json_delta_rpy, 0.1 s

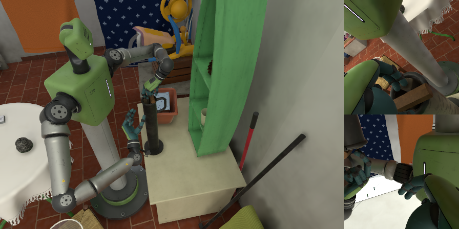R 313 5 597, 14 74 66, -92 34 -19, 69, tips 15 5 124, 24 89 125, 7 89 125, -10 40 66, -21 39 59. L 281 226 533, 2 2 -100, 74 67 3, 42, tips 15 -18 125, 24 -76 126, 6 -75 125, -10 -41 65, -22 -40 58. Camera 741 -643 1411, -24 64 -73, 94 35 0

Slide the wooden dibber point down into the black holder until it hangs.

{}
